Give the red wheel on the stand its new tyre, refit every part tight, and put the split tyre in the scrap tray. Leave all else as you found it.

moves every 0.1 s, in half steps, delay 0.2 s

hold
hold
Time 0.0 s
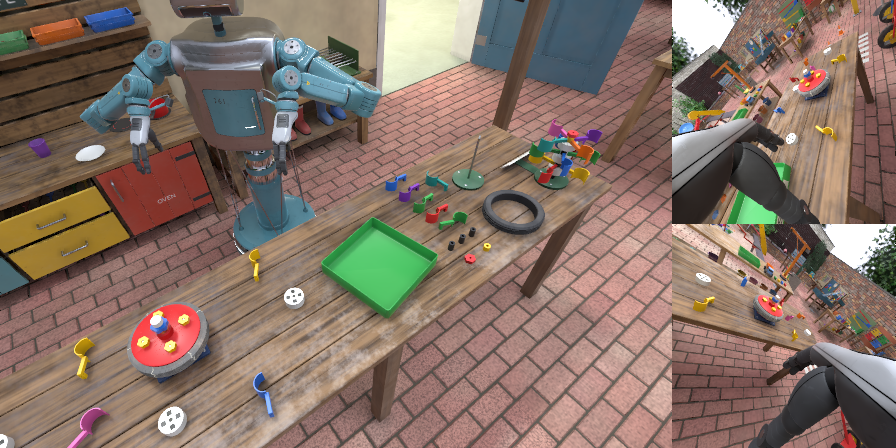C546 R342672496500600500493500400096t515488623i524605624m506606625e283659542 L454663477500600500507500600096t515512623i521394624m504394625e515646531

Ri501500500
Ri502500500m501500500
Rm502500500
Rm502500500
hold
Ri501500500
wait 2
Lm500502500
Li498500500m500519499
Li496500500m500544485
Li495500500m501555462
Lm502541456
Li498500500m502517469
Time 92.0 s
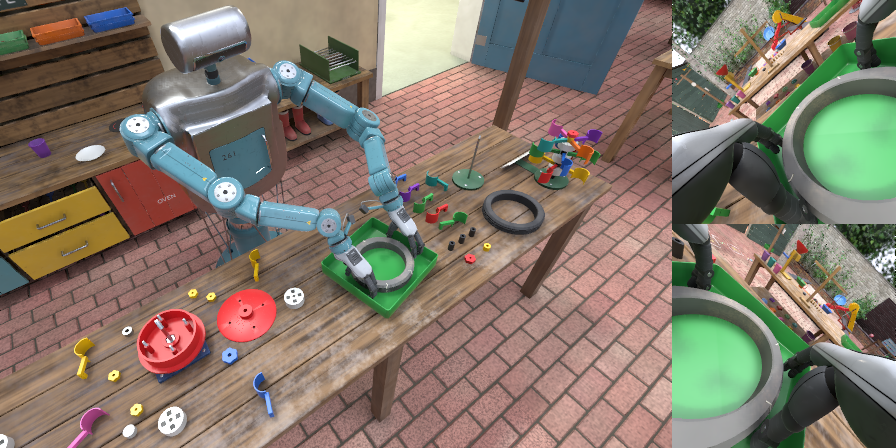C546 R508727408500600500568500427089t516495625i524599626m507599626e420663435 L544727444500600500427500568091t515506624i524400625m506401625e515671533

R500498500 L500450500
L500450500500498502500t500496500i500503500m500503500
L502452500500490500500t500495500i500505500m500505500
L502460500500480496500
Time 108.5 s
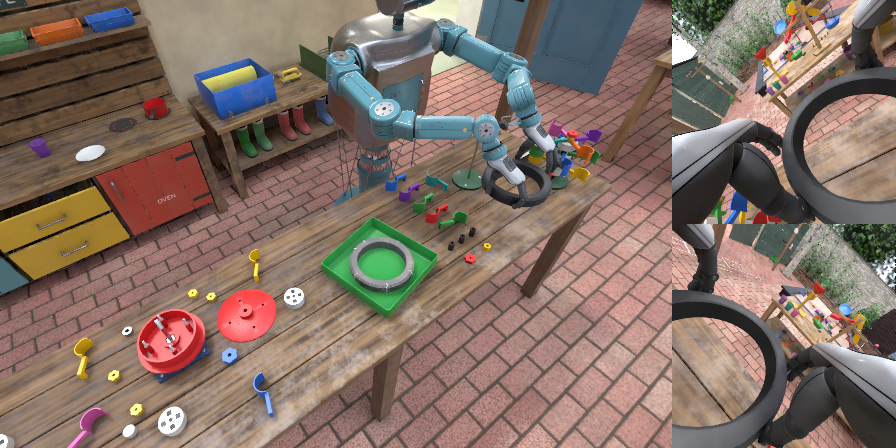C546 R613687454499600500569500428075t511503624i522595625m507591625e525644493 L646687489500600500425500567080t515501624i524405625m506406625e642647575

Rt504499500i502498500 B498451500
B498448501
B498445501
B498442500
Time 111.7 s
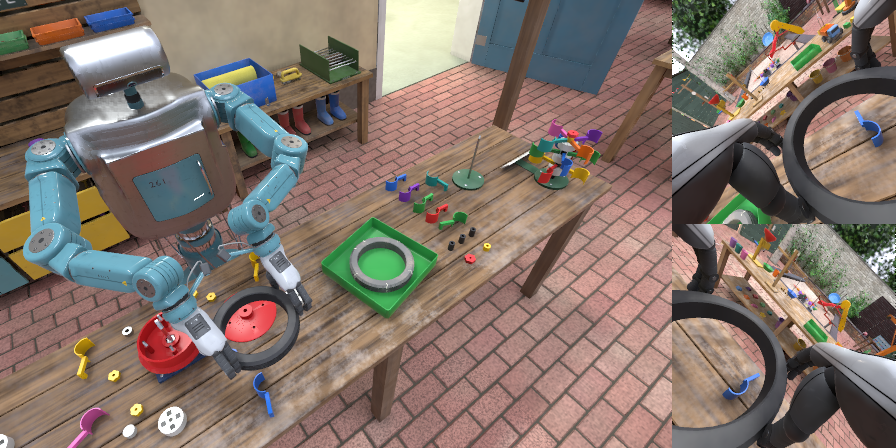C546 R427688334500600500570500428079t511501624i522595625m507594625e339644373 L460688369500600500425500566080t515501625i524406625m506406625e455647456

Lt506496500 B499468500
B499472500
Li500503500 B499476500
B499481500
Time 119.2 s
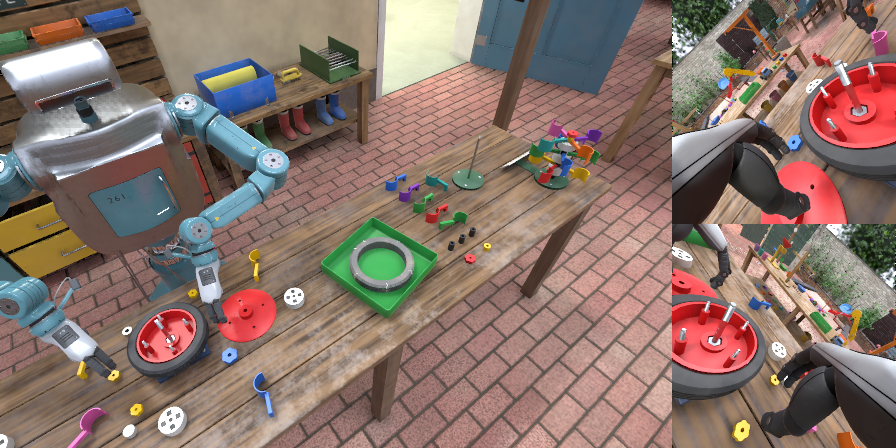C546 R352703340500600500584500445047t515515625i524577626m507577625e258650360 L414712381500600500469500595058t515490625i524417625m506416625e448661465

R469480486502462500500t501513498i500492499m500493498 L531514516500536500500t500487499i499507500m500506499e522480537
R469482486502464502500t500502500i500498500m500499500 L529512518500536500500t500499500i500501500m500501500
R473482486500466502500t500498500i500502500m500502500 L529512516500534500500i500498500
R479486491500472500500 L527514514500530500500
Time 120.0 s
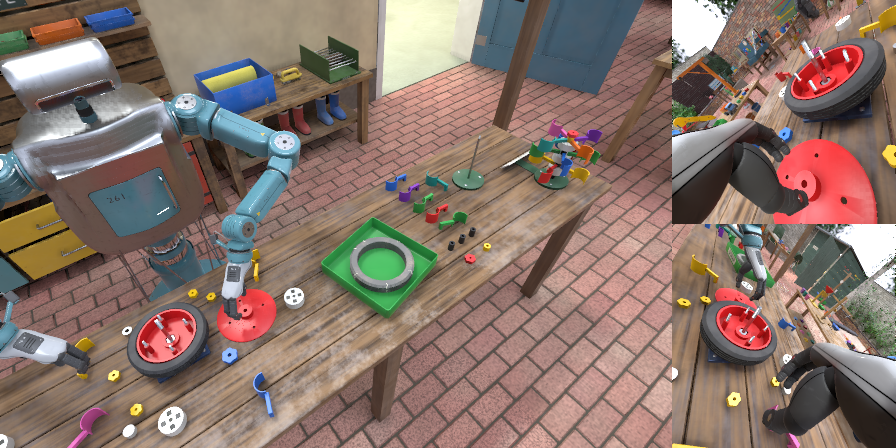C546 R342696336500600500599500484042t515518624i524575625m507575625e251645362 L425718387500600499513501599054t515487625i524419625m506419625e455656477

hold
hold
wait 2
L502512500502504500500
L502526502502506500500t500497500i500503500m500503500
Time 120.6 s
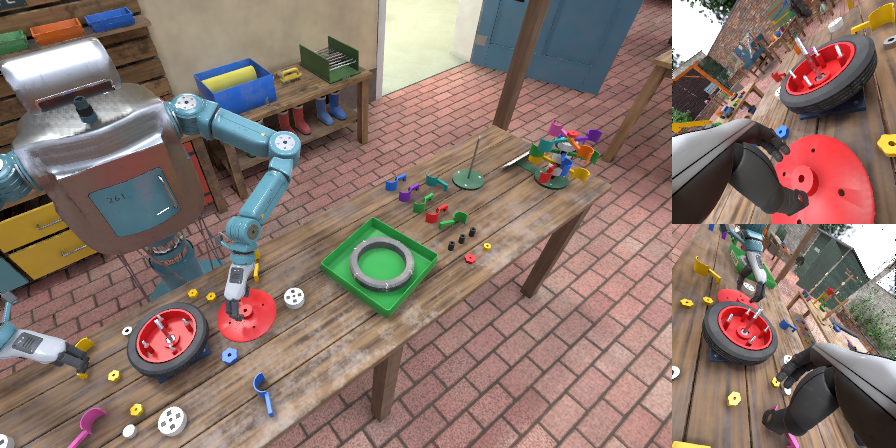C546 R342696336500600500599500485042t515518624i524575625m507575625e251645362 L425720387500600499515501599054t515488625i524419625m506419625e455657478

L502534502t500495500i500502500m500502500
L500532502t501485498i500507500m500507499
L500526500t500497500i500502500m500502500
L498520500t500489498i500507499m500507499
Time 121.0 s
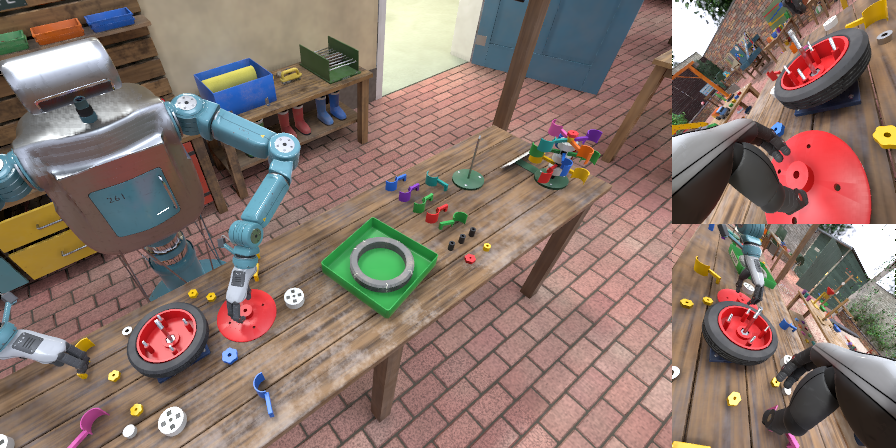C546 R342696336500600500599500485042t515518624i524575625m507575625e251645362 L425726388500600500517500599045t515482624i524422625m506422625e454659477

L500510500t501482496i499511498m500510498
L500504500t502471491i499516497m499516496
hold
L500502500t502473491i498516497m500515496
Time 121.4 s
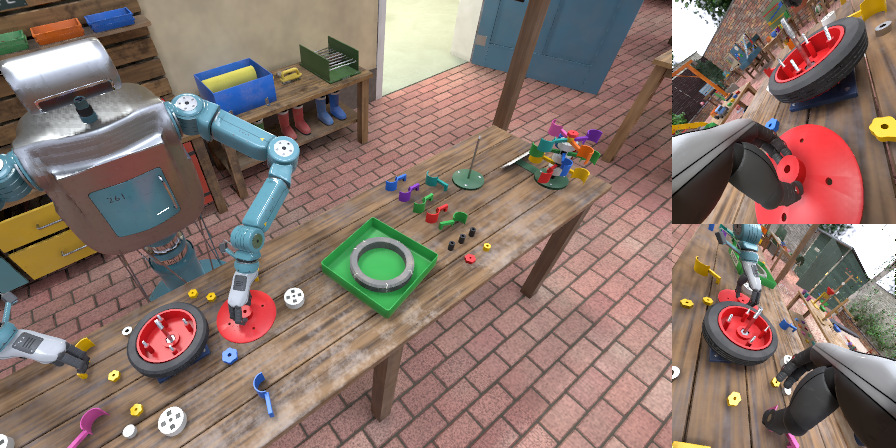C546 R342696336500600500599500485042t515518624i524575625m507575625e251645362 L425729388500600500517500599032t516474623i523427625m506427624e453660477

Lt502472490m500516495
Li498516496
R500502502 L500500500t503471490
R501510516500496500500 L500482500
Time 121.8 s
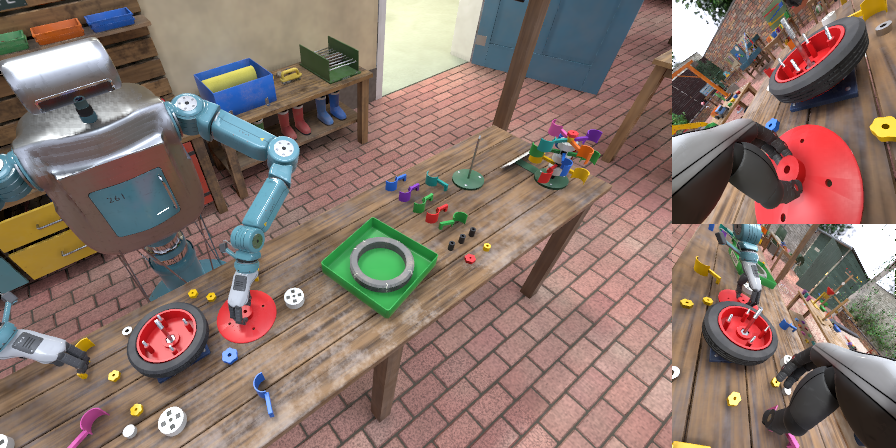C546 R342696336500600500599500485042t515518624i524575625m507575625e251645362 L425728388500600500517500599030t515474624i523429625m506429625e453660477

R502522534500490500500e492498504 L500460500
R500534558500484500500 L500432500
R500544574500480500500 L500414500e514454503
R501552586500478500500 L500406500e514450503
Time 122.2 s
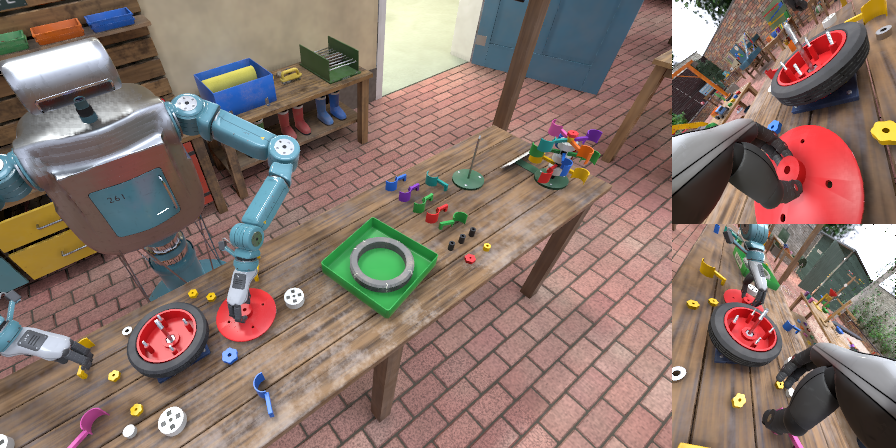C546 R342699341500600500599500489042t515518624i524575625m507575625e250645363 L425723388500600500517500599030t515474624i524429625m506429625e455657478

R501554590500476500500 L498406500e512454503
R501556590500476500500 L492410496e506460494
R501552586500478500500 L485412489e503460486
R502544574500482500500 L459426477
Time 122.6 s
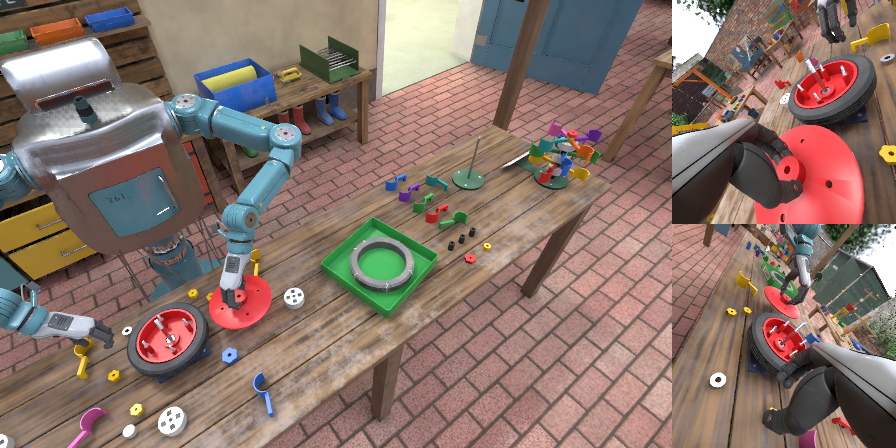C546 R342710359500600500600500506042t515518624i524575625m507575625e249648364 L425704388500600500517500599030t515474624i524429625m506429625e457647478

R500538558502484500500 L436444464
R502530534 L419462451500498500500
R499526514500496500500 L411476447
R500514504 L405486446500498500500e455490415
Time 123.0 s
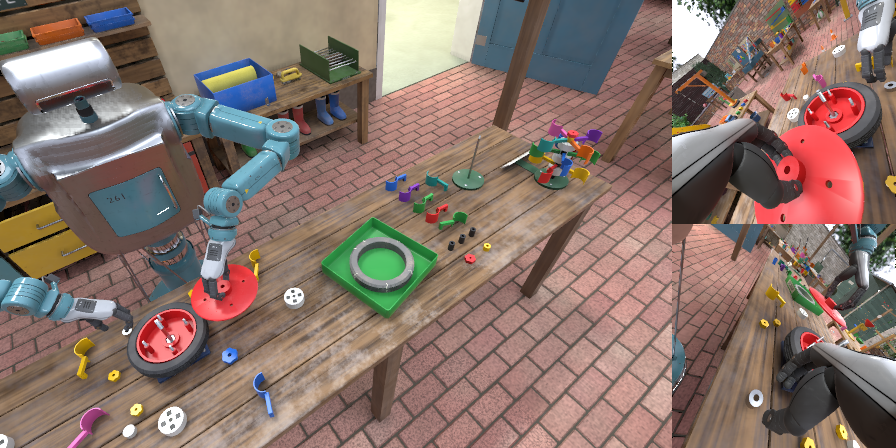C546 R342719373500600500598500519042t515518624i524575625m507575625e250653364 L415690382500600500517500599030t515474624i524429625m506429625e454643467

L405488446
L407486444
R500500500 L411488449498498500500
L428498460
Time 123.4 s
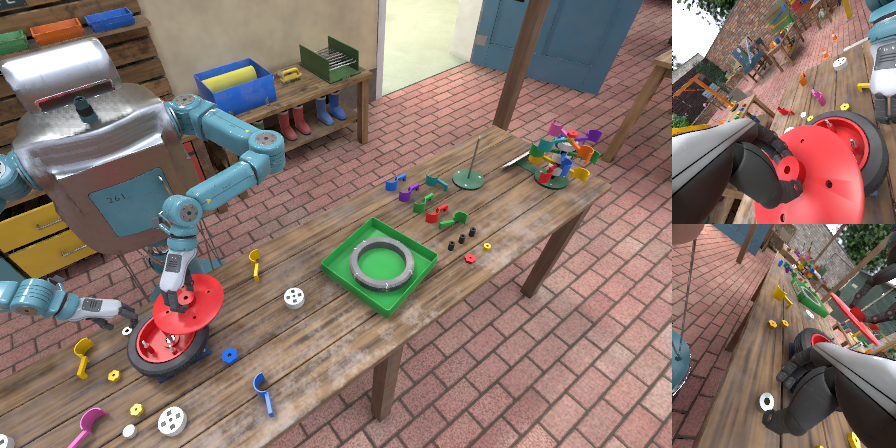C546 R342722374500600500598500520042t515518624i524575625m507575625e251653364 L395687370500600501516499599030t515474624i524429625m506429625e443641450

L452512473
L479520487500500500500
L492520496
L500512500
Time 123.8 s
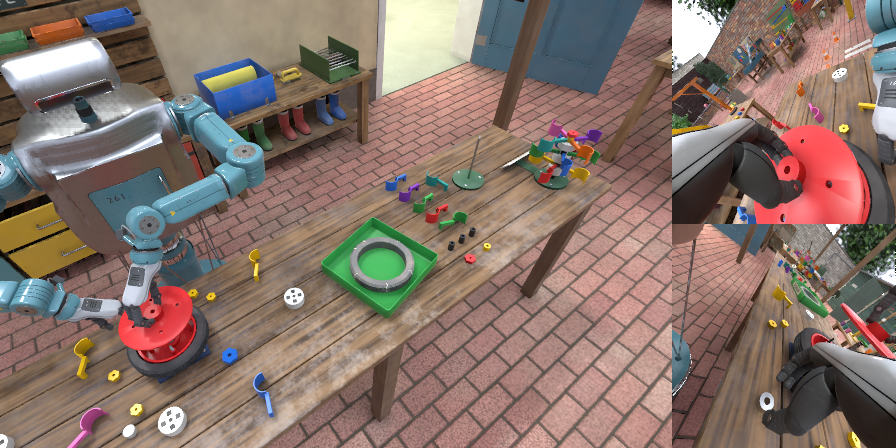C546 R342722374500600500598500520042t515518624i524575625m507575625e251654364 L382687363500600500515500599030t515474624i524429625m506429625e435642441

hold
hold
hold
L500500502500498500500
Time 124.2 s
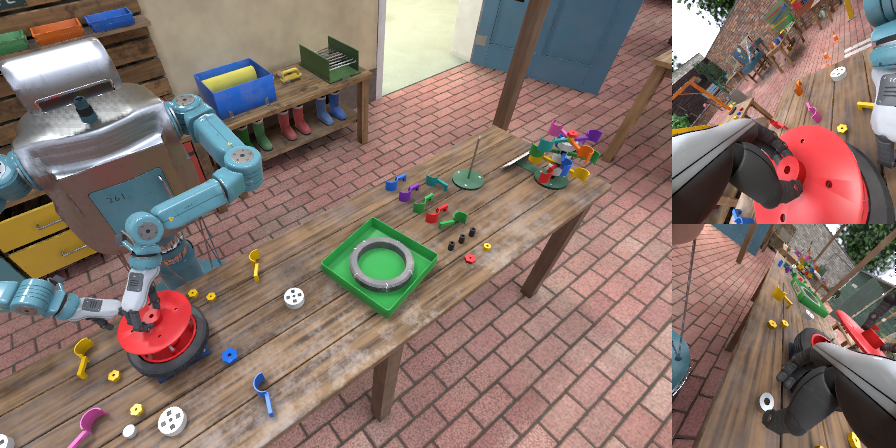C546 R343722374500600500598500520042t515518624i524575625m507575625e251654364 L382690363500600500515500599030t515474624i524429625m506429625e435643441

L500502504502492502500
L500506504502492502500e500496500
L500508502
L500508500
L500510500
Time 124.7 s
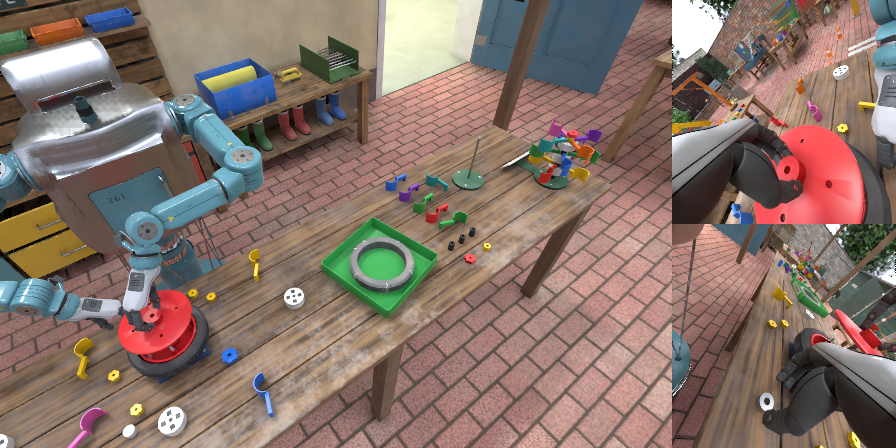C546 R343722374500600500598500519042t515518624i524575625m507575625e251653364 L382691363499600501511499599030t515474624i524429625m506429625e435643441

L500510500
L500510500
L500510500
L500510500
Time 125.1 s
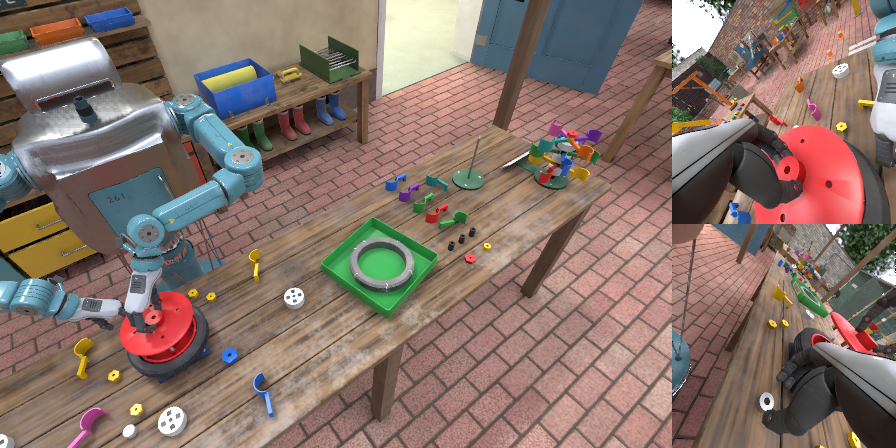C546 R343722374500600500598500519042t515518624i524575625m507575625e251653364 L382693363499600501511499599030t515474624i524429625m506429625e434644441

L500510500
L500510500
L500510500
L500510500
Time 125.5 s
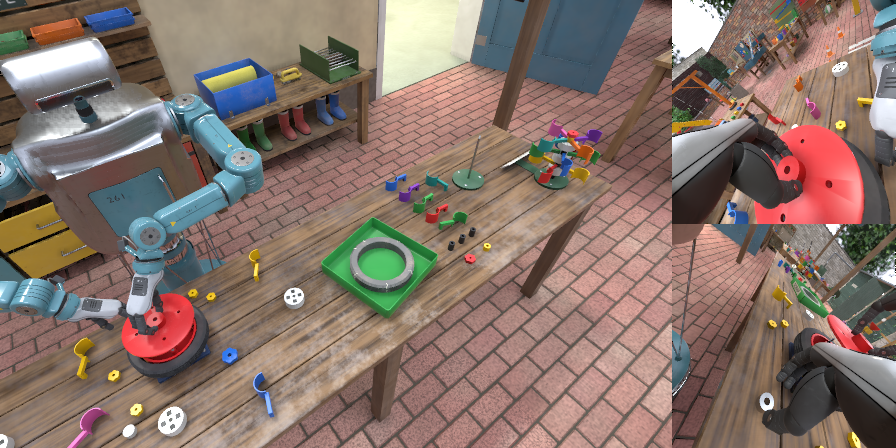C546 R343722374500600500598500520042t515518624i524575625m507575625e251653364 L382695363499600501511499599030t515474624i524429625m506429625e434646441

L500510500
L500510500
L500510500
L500510500
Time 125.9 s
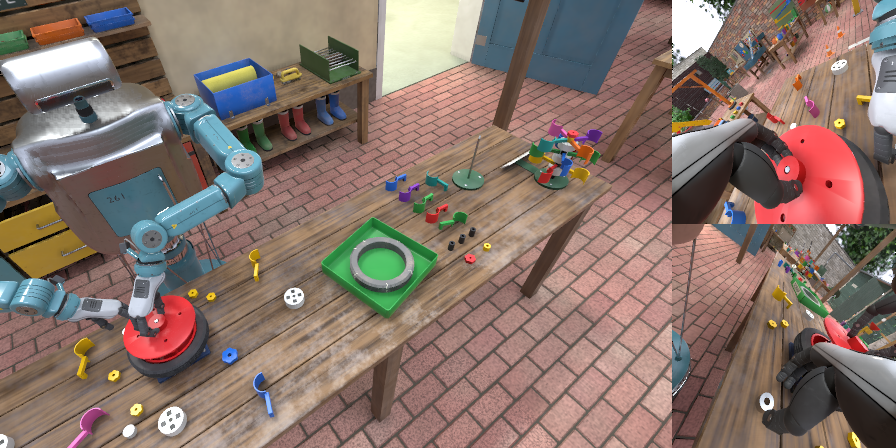C546 R343722374500600500598500519042t515518624i524575625m507575625e251653364 L382697363499600501511499599030t515474624i524429625m506429625e434647442

L500510500
L500512500
L500512500
L500498500
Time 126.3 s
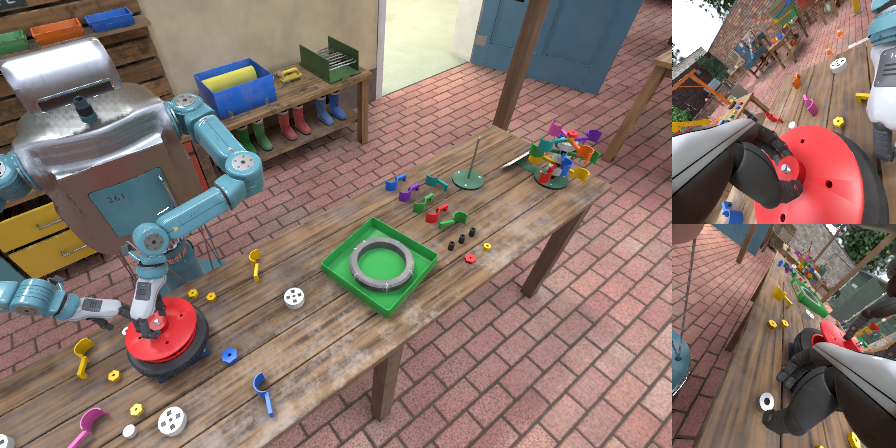C546 R343722374500600500598500519042t515518624i524575625m507575625e251653364 L382699363499600501511499599030t515474624i524430625m506429625e434648442

hold
hold
hold
hold
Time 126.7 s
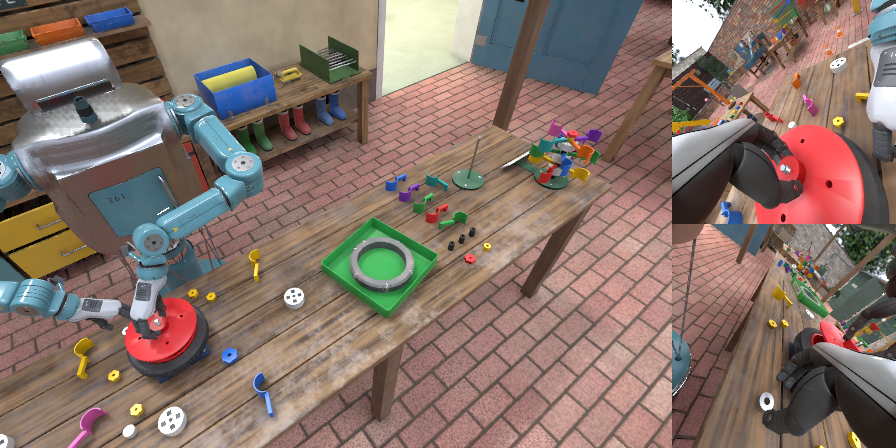C546 R343722374500600500598500520042t515518624i524575625m507575625e251653364 L382699363499600501511499599030t515474624i524430625m506429625e434648442

L500500500
hold
hold
L500500500
L500504500
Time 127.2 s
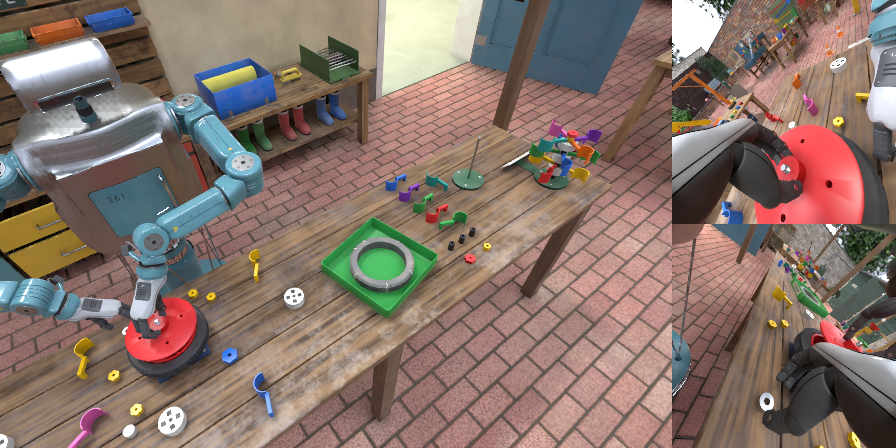C546 R343722374500600500598500519042t515518624i524575625m507575625e251653364 L382699363499600501511499599030t515474624i524430625m506429625e434648442

L500508500
L500512500
L500512500
L500512500
L500510500
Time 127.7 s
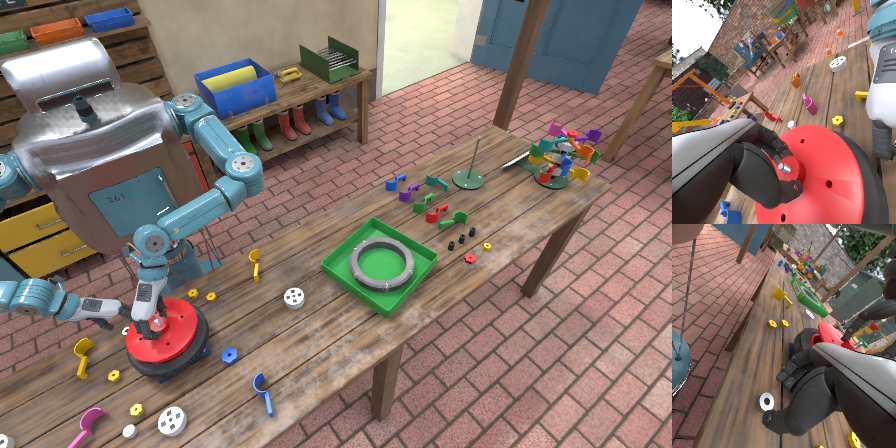C546 R342722374500600500598500519042t515518624i524575625m507575625e251653364 L382701363499600501511499599030t515474624i524430625m506429625e434650442

L500510500
L500510500
L500510500
L500510500
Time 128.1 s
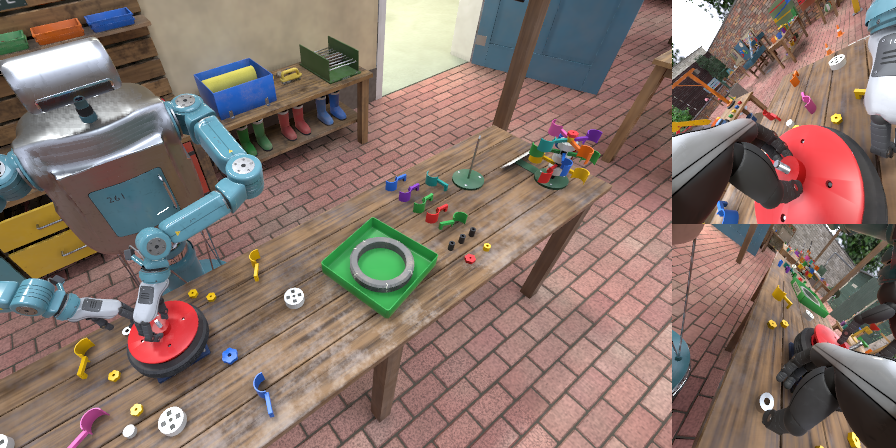C546 R343722374500600500598500519042t515518624i524575625m507575625e251653364 L382704363499600501511499599030t515474624i524430625m506429625e433651442

L500512500
L500510500
L500510500
L500508500t503480494i499510498m500510497
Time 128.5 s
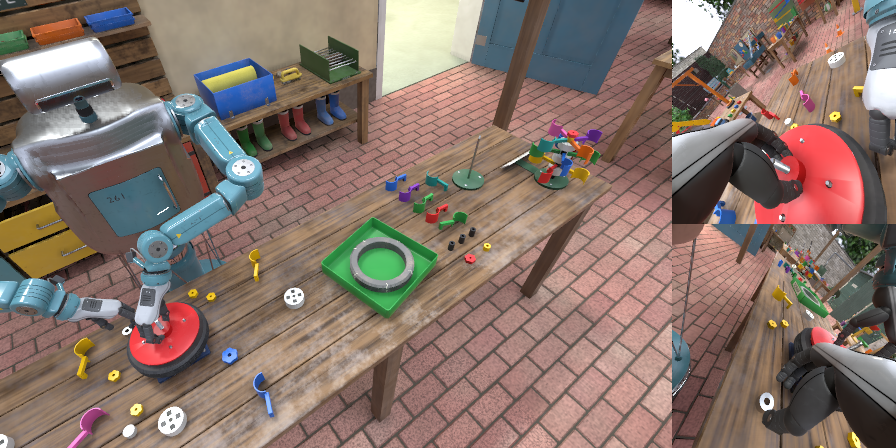C546 R343722374500600500598500519042t515518624i524575625m507575625e251653364 L382706363499600501511499599030t515474624i524430625m506429625e433652442

L500506500t501495499i500502499m500502499
Lt500501500i500499500m500499500
Lt499501500i500499500m500499500
Lt499501500i500498500m500498500
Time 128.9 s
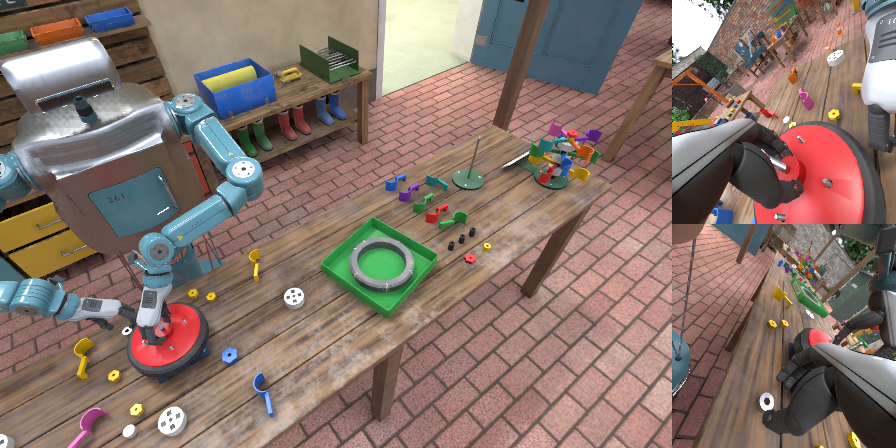C546 R343722374500600500598500519042t515518624i524575625m507575625e251653364 L382708363499600501511499599033t516476624i524428625m506428625e433653442

Lt500502500i500498500m500498500
Lt500507500i500494500m500494500
Lt500507500i500496500m500495500
Lt500505500i500498500m500498500
R500508500 L502490500
R502520500t500501500i500499500 L502472502
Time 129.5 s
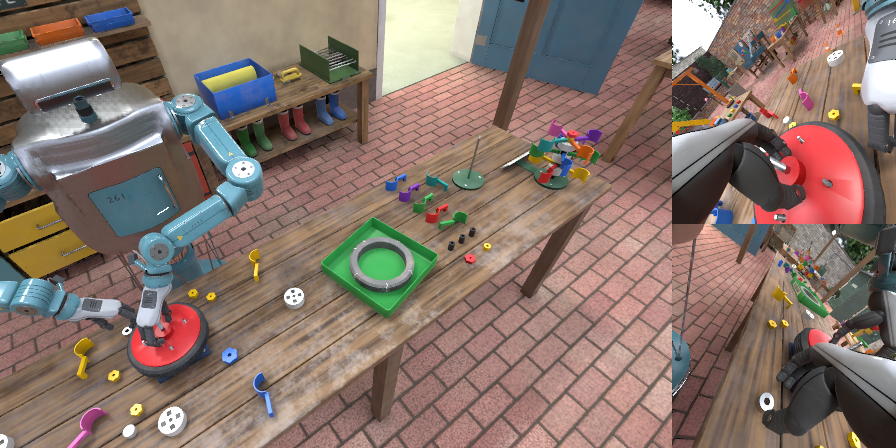C546 R343722374500600500598500519042t515518624i524575625m507575625e251653364 L382708363499600501511499599046t515483624i524423625m506422625e433653442

R502528500t500502500 L500458500
R502532500t500506500i500497500m500497500 L500450500
R500528500t500502500m500498500 L500446502e506466496
R500522502t500504500i500498500m500498500 L504448504e508464500
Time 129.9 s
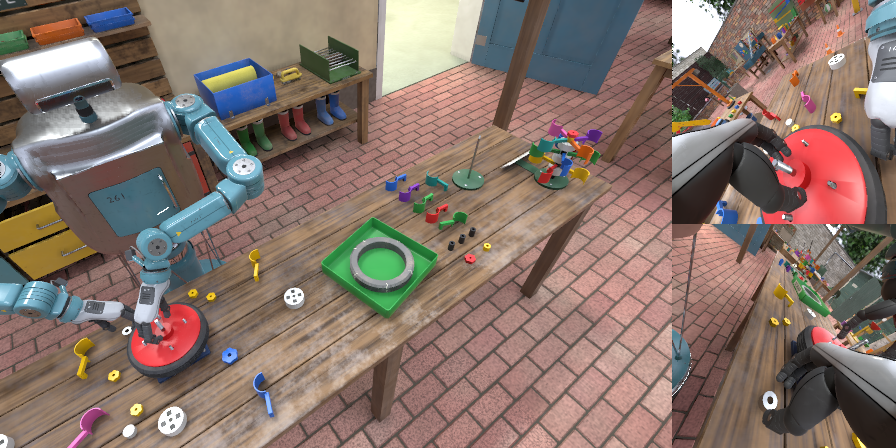C546 R343726374500600500598500520040t515520624i524574625m507575625e252656364 L382701363499600501511499599046t515484624i524423625m506422625e434649442

R500514500t501508499i500495499m500496499 L521464517
Rt500504500i500495500m500495500 L548486537500502500500
R500502500t500503500i500496500 L569504552
Rt499502501i500496501m500496501 L578510561500502500500
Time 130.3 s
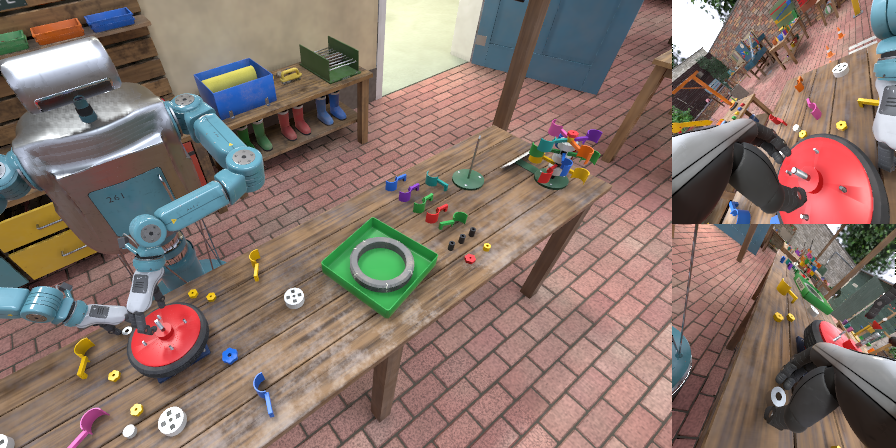C546 R343730374500600500598500520029t516526624i524570625m507571625e253657365 L385692366499600501511499599046t515484624i524423625m506422625e439644446

Ri500496500m500496500 L582512565500504500500e561500584
R500500500t500504500i500495500m500495500 L584510567500504500500
Rt500505500i500494500m500495500 L582510565500504498500
Rt500501500i500497500m499500500 L576510563
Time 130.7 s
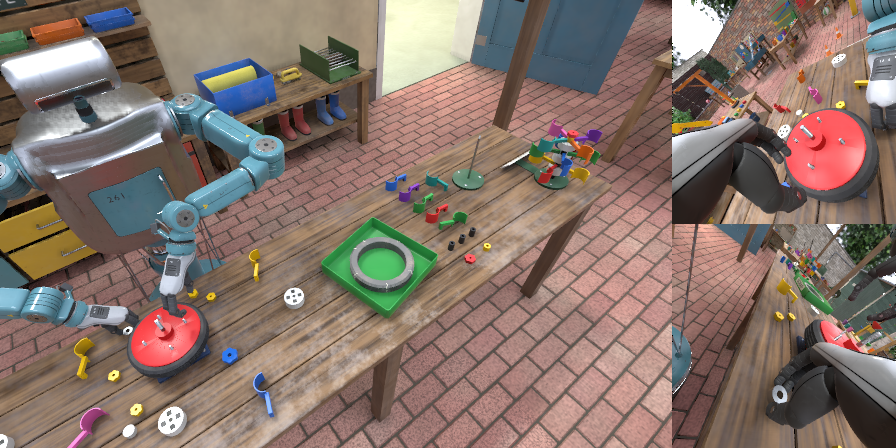C546 R343731374500600500598500519021t515529625i524564626m507565625e253657365 L404694380499600500514500599046t515484624i524423625m506422625e452645463

Rt501507498i500498499m500498499 L565508552500502500500
Rt501513496i499496498m500496498 L548506537502502500500
Rt501515496i499494498m500494498 L529504522502502500500
Rt501513496m500494497
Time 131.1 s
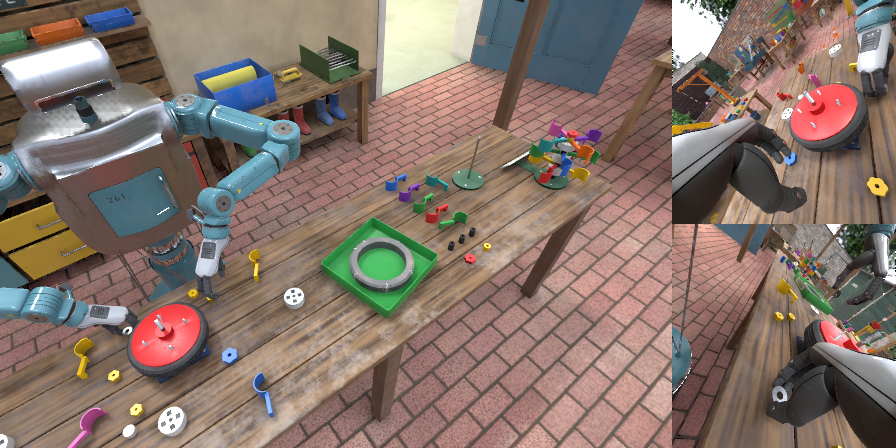C546 R343730374500600500598500520019t515530625i524563626m506565625e253657365 L417696391500600500515500599046t515484624i524423625m506422625e457645479

Rt501513496i499492498m500493497
hold
Rt501514496m499492498
Lt500501501i499498501m500502500
